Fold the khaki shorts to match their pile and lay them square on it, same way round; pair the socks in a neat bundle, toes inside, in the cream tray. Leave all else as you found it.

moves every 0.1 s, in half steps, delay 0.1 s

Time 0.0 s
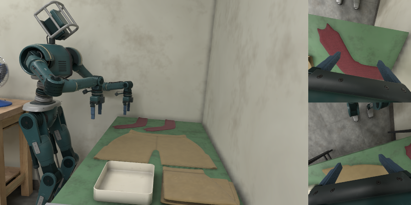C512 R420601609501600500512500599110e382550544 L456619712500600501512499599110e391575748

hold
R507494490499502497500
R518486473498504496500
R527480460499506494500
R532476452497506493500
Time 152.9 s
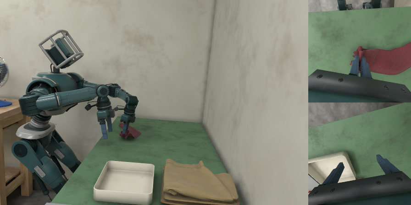C512 R452602531518598500504500600097e376563499 L464629619484599506534500594007e435572681

L506490513494500498500
L504492515490500501500
L504492515487500501500
L506494516484498502500
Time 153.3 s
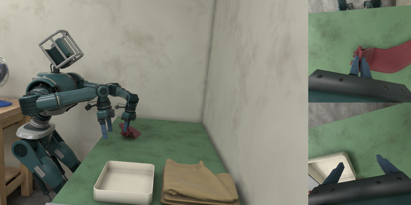C512 R452602531518598500504500600097e376563499 L465627621485599501534504594007e436571686

L507496519482498502500
L507496519482500502500
L505498518482500502500
L506500516482498502500e494506542
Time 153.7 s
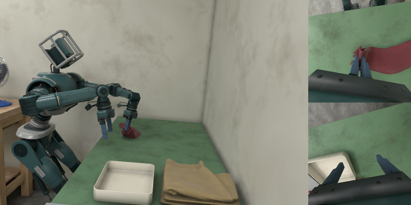C512 R452602531518598500504500600097e376563499 L466626626484598487533518593007e435574698

L508504517481498504500
L508508517481500504500
L507512519481500504500
L505514518482498502500
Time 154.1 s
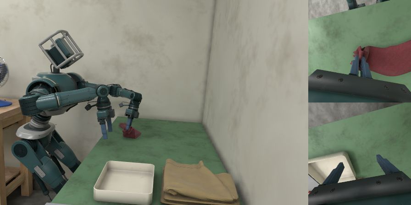C512 R452602531518598500504500600097e376564499 L468627629481594473532532589007e433578706

L506514516483498503500
L506512513486500503505
L506512513488500504500
L505512511489500505500
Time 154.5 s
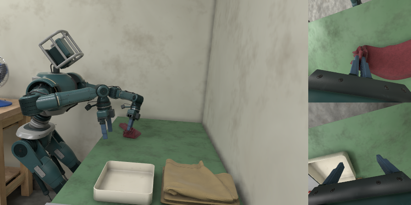C512 R452602531518598500504500600097e376564499 L469630633480591463530542585006e431581710

L505512511491500503500
L503512509493500503500
L502512508494500501500
hold
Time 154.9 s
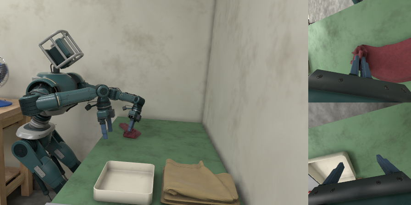C512 R452602531518598500504500600097e376564499 L470632635477587457529549582006e430584712

L500502500499500502500
hold
L500500500500500500500
hold
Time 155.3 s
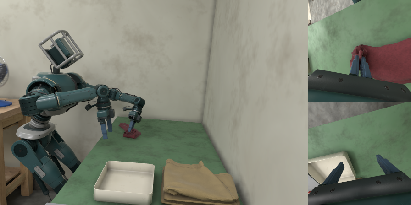C512 R452602531518598500504500600097e376564499 L470633635476586455529550582006e429585713

L500500500500500500517
hold
hold
hold
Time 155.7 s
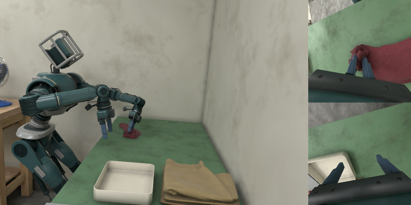C512 R452602531518598500504500600097e376564499 L470633635477586455529550582021e429585713

hold
L503500507502500497500
L504500515506498494500
L505500518508498496500
L506500516508498496500
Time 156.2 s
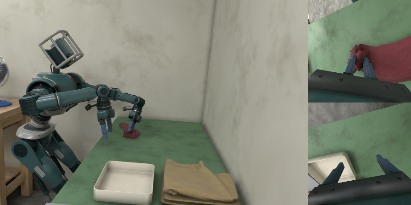C512 R452602531518598500504500600097e376564499 L470633637479588458530547583023e429584714

L506498516508500496500
L506498516508500496500
L506500516509500494500
L506500516509498494500
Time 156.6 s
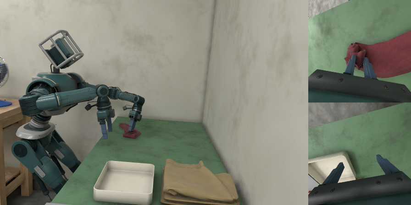C512 R452602531518598500504500600097e376564499 L472633640482591462531542585023e429583715

L506498516509498494500
L506498516511500495500
L504498515511500495500
L504498515511498495500
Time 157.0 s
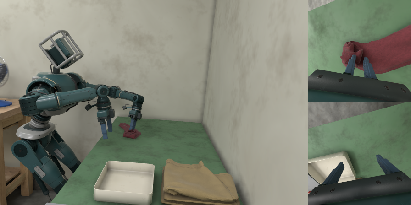C512 R452602531518598500504500600097e376564499 L473632644486594468532534588023e429581716

L506498516511498495500
L506498513509500494500
L506498513509500494500
L506498513511500495500
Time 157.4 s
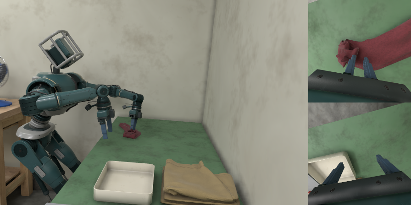C512 R452602531518598500504500600097e376564499 L474632647491597476532525591023e429578717

L503498509508500496500
hold
hold
hold
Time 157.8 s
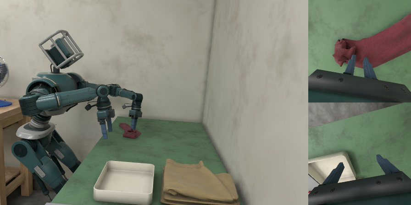C512 R452602531518598500504500600097e376564499 L475632649494598480533521592023e429578717

B501500500
L498500503 B501499500
L496500507 B502497500
L495500511 B502495500
L494500513e496490514 B503493500
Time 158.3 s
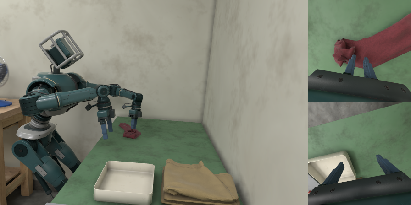C512 R453602530518598500504500600097e376564498 L475632649494598480533521592023e430578717

L494502516e494490516 B504492500
L492500519e493496517 B504490500
L490500522e488506521 B505489500
L489498524e487504523 B505488500
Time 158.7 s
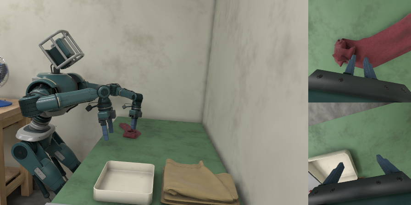C512 R454602527518598500504500600097e378564495 L475632649494598480533521592023e430576717

L491502525e486500524 B506487500
L489502527e486500524 B506487501
L487500527e485500526 B507486501
L487500530e486498524 B507486500
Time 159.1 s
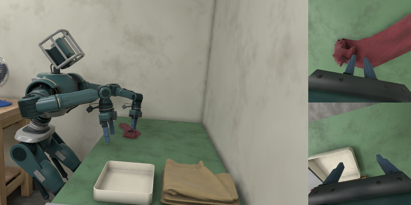C512 R457602520518598500504500600097e381563488 L475632649494598480533521592023e429577717

L488500528 B507486500
L488498528 B506485500
L488500528 B506485500
L488500525 B506486500
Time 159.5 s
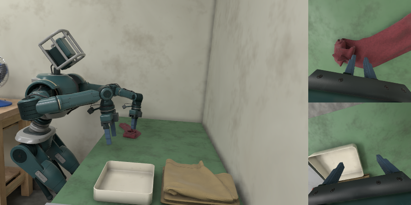C512 R460602514518598500504500600097e383564482 L475632649494598480533521592023e428577716

L489500527 B506487500
L488500525 B506488500
L490500522 B506489500
L491500521 B505490500
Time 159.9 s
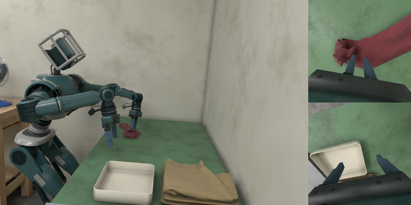C512 R462602509518598500504500600097e385564477 L475632649494598480533521592023e427577715

L492500519 B504491501
L493500514 B503492501
L495502511 B503494500
L497502508 B502496499
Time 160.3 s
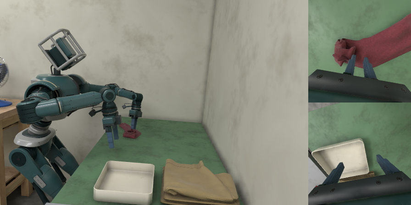C512 R464602505518598500504500600097e388564473 L475632649494598480533521592023e426576714

L498500506 B501497500
hold
hold
hold
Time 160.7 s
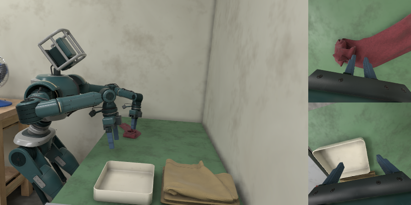C512 R464602504518598500504500600097e388564472 L475632649494598480533521592023e426576713

L496494509502492501518
L495488518504486501500
L492486526504480501500
L490486529504478501500
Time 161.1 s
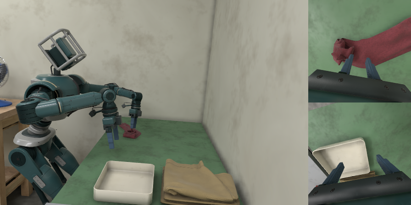C512 R464602504518598500504500600097e388564472 L474630652495598482524519595041e424575716

L487484534506474502500
L484484538506472502500
L484486542507470500500
L482488545509468501500
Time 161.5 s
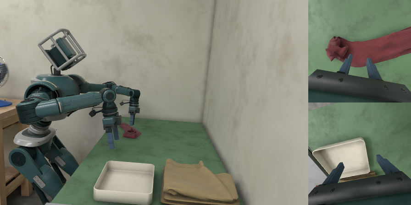C512 R464602504518598500504500600097e388564472 L471626661498599486503514599041e418573721

L478490548508468503500
L475492551508468503500
L474494553509468501500
L474496550509468501500
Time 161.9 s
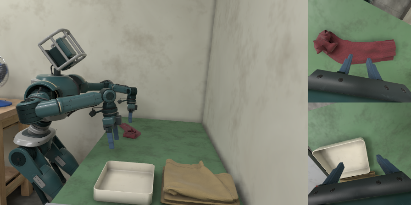C512 R464602504518598500504500600097e388564472 L466624672500600492479508597041e410572727

L474500550506468502500
L472504549506470502500
L474506545506474502500
L476506539506476502500
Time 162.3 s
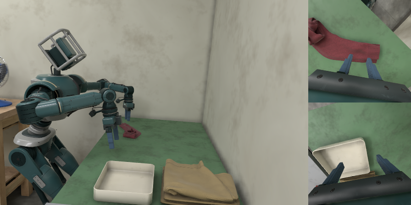C512 R464602504518598500504500600097e388564472 L460625682501600497457503590041e401571732

L479506534506480502500
L483504529504484501500
L491502518502490501500
L497502505
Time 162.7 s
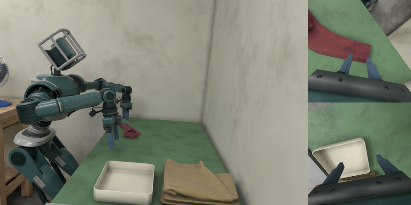C512 R464602504518598500504500600097e388564472 L456626688500600500447501585041e397570733

hold
L500500500
L500500500
L500508500
L500516500
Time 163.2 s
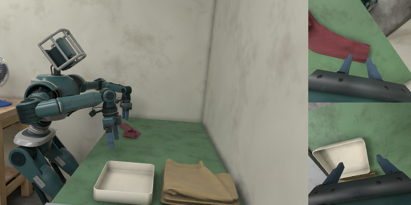C512 R464602504518598500504500600097e388564472 L456626688500600500446500584041e396570734

L499522502
L499526502
L499528502503500499500
L498528499
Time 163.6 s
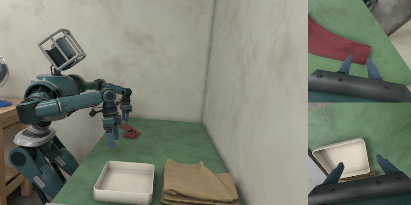C512 R464602504518598500504500600097e388564472 L456631689500600500446500584041e396572734

L498526499500500500500
L499520502
hold
L500502500
